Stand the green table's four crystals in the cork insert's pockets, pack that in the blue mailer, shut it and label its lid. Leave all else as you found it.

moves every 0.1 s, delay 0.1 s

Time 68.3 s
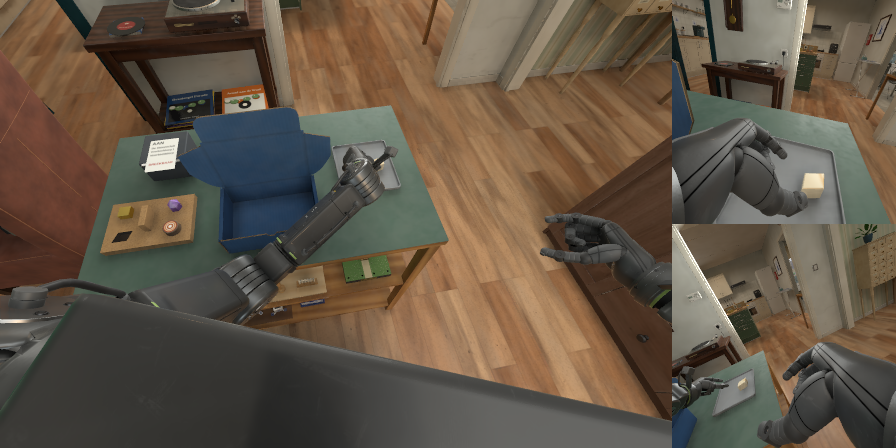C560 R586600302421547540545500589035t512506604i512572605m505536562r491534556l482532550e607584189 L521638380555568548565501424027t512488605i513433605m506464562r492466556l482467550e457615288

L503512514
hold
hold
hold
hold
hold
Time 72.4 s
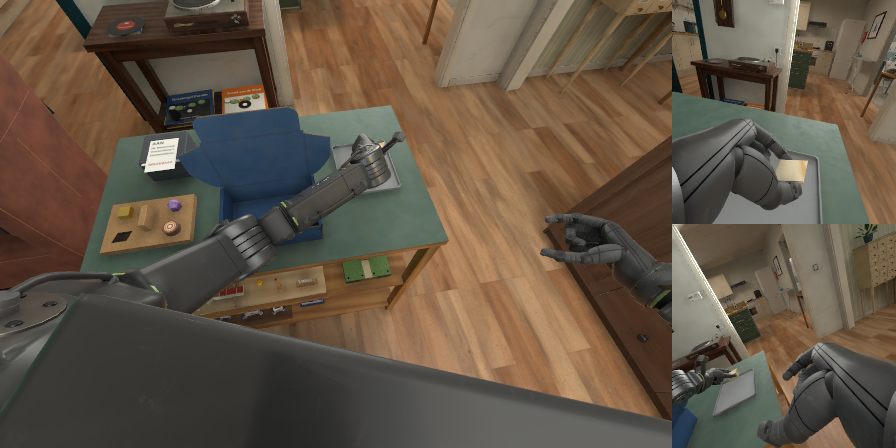C560 R586600302421547540545500590035t512506604i512572605m505536562r491534556l482532550e606584189 L523630380557568546563499422011t512478604i516445605m506463554r492466549l482466544e454608298

L464475444501505499500m500499499r500499498l500499499
L459482443501505499500
L455486444502505498500
L449490449502506496500t505478493i500521492r500499499l500499499
L443493454504506494500e428499461
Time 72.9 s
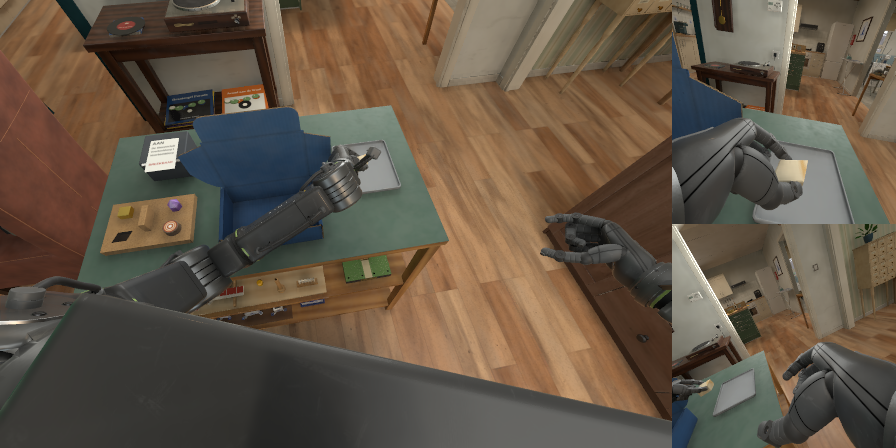C560 R586600302421547540545500590035t512506604i512572605m505536562r491534556l482532550e607584189 L506623358562566543557499418012t514478605i513445605m506462553r492465548l482465543e432615285

L438496461505506491500e421489458
L433498468506506489500e418479456
L431501474507506488500e419469453
L429503479508506487500t500478493i504520493r500499499e424460452
L428504484508505486500e433455450
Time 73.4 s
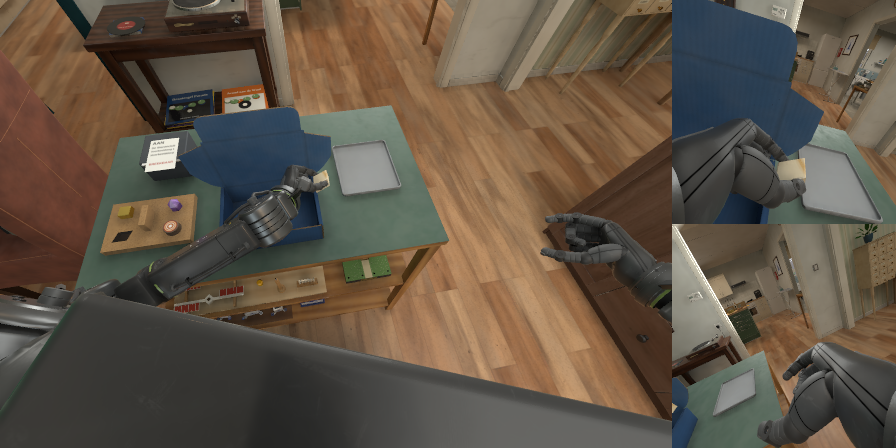C560 R586600302421547540545500589035t512506604i512572605m505536562r491534556l482532550e607584189 L480623347574551543551498414011t516478605i513445605m506462553r492464547l482465543e400607268

L428504486508506486500t499479493e446456449
L429505487507506487500
L429506487507506488500
L428506487506505491500
L427506488505505493500
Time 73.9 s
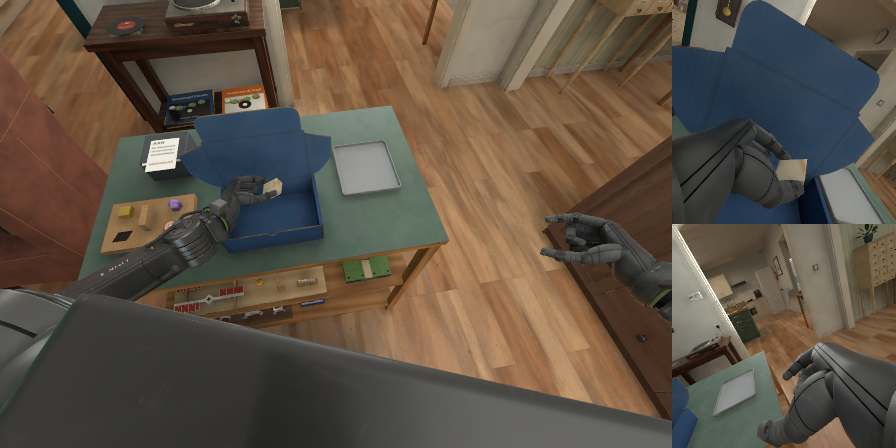C560 R586600302421547540545500589035t512506604i512572605m505536562r491534556l482532550e607584190 L455624343584535541544498410011t513477605i515444605m506462553r492464546l482465543e384593246

L426506488503505496500
L426505489502505498500
L426505489501504500500
L426504490500504502500
L427504490499504505500e492482491
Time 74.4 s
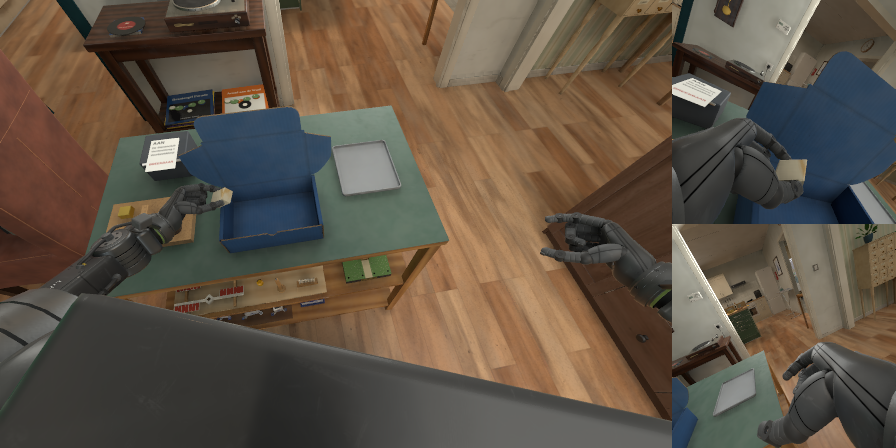C560 R586600302421547540545500589035t512506604i512572605m505536562r491534556l482532550e607584190 L423626338588532534536500407011t513477605i515444605m506462553r492464546l482465543e382587234

L427503490499504508500
L428503490497505511500
L428503490496505513500t504479493i501521492
L428502490495505514500
L428502490495504515500
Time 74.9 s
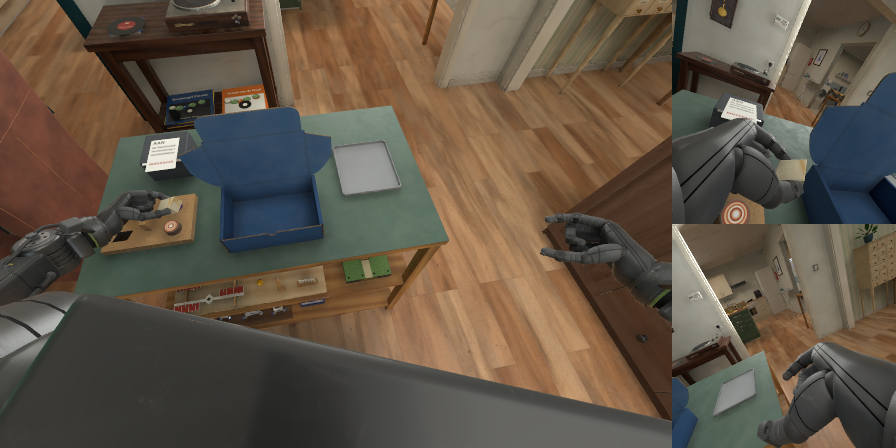C560 R586600302421547540545500589035t512506604i512572605m505536562r491534556l482532550e607584190 L395628334584547526529500404011t515477605i514444605m506462553r492464546l482465543e378577235

L429503490495504516500
L431504491495504517500
L436509491496504516500
L443515492496504514500
L458525494497503510500e502510524
